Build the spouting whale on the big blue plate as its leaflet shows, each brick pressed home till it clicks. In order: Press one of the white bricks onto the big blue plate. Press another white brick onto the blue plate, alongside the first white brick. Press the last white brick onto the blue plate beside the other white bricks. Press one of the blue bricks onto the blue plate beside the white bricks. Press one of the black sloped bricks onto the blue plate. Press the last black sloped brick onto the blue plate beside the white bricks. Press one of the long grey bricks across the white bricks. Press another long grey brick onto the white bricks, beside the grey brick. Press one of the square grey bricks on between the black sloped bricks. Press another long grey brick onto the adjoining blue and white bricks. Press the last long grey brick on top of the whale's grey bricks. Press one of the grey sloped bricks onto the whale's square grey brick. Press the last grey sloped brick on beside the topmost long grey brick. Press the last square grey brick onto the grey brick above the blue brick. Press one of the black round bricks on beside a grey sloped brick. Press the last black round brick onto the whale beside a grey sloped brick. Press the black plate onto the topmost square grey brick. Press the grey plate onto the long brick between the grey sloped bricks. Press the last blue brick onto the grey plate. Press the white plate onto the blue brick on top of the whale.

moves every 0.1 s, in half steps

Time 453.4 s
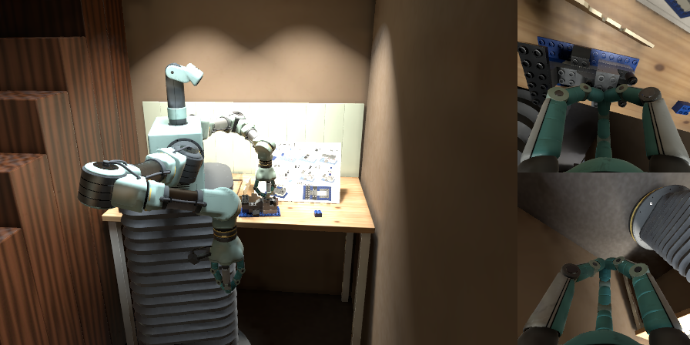C521 R478665470501600500499500600000t500494646i507506646m494506647e412586455 L505688669501600500571500570000t500508633i508496633m494497633e468614727

L496544502t500487490i481510484m518510484
L496546505t500483487i478512479m522513478
L497548506t500484489m522513480
L497548506i478511481
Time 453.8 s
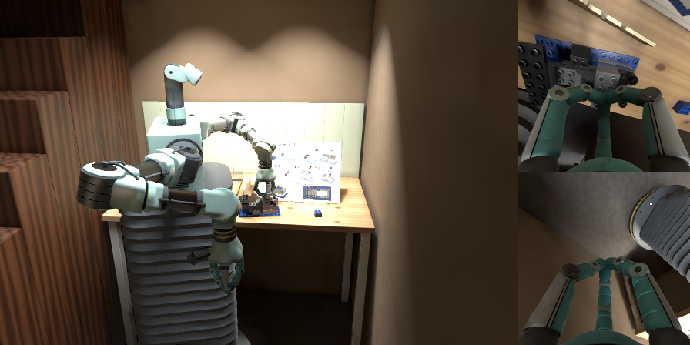C521 R478666470501600500499500600000t500494646i507506646m494506647e412586455 L505689669502600499571499570000t500507630i507498629m495497630e468615727

L497546506
L497532506
L497516506
L497494506
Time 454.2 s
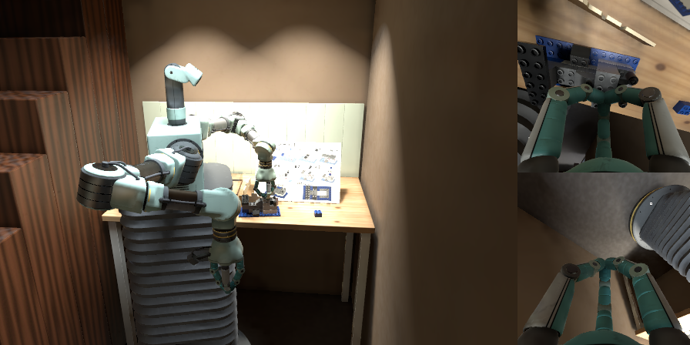C521 R478666470501600500499500600000t500494646i507506646m494506647e412587455 L505689669501600499571500570000t500507630i506498630m495497630e468614727

L496474505
L496472505i478512480
L496474500t500484487m522513478
Li478511478
